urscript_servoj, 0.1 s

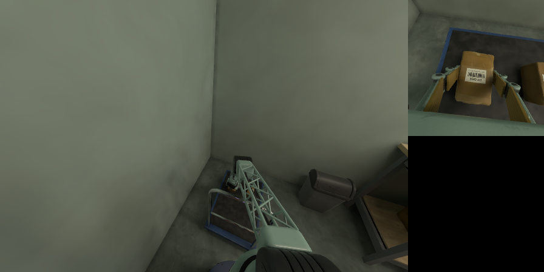R joints 21 113 54 29 -20 -11, 855 -383 209, 42 -34 -84, -64 -77 -1, 99. Torso joints 208. Base. Head -15 38. Camera 64 187 1650, 76 -20 -62, -26 -97 0
servoj([0.3725, 1.9711, 0.9353, 0.5036, -0.3522, -0.1962])
rq_move(112)
set_torso([0.208])
set_base([0.000, 0.000, 0.0000])
set_head([-0.2630, 0.6633])

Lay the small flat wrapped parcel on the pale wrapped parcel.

servoj([0.3709, 1.8792, 1.0987, 0.4356, -0.4092, -0.1199])
rq_move(120)
set_base([0.000, 0.000, 0.0002])
